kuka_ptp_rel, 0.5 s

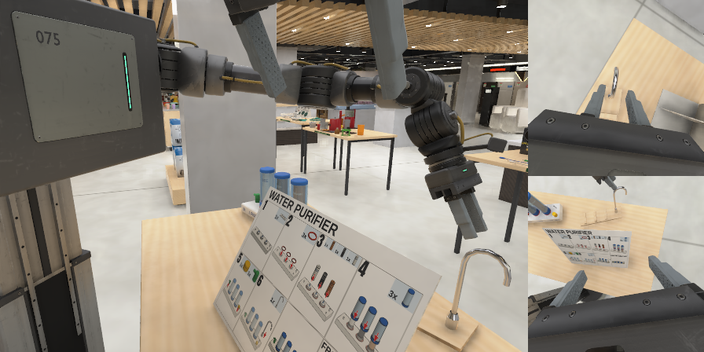R joints 105 33 -68 106 -84 14 -75, 531 -119 487, 21 46 -86, 91 -42 0, 110. L joints 81 28 -80 57 -61 -7 -97, 749 249 229, 42 -25 -87, -51 -86 0, 37. Torso joints 844. Base. Camera 588 -408 480, -35 90 -26, 93 36 0

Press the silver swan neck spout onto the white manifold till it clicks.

R: PTP_REL {A1 0.03, A2 -0.07, A3 -0.01, A4 0.00, A5 -0.01, A6 -0.01, A7 0.06}
L: PTP_REL {A1 -0.59, A2 0.13, A3 0.01, A4 -0.07, A5 0.70, A6 0.17, A7 -0.26}
